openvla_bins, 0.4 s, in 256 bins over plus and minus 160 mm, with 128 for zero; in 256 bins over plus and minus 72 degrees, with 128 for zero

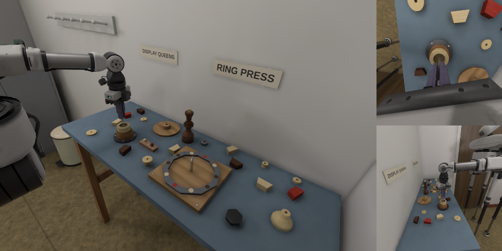R -291 -45 784, -5 85 52, 27 -49 83, 5. Base. Camera 498, 5 -85 -52

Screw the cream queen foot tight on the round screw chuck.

128 128 128 124 200 172 0 128 128 128
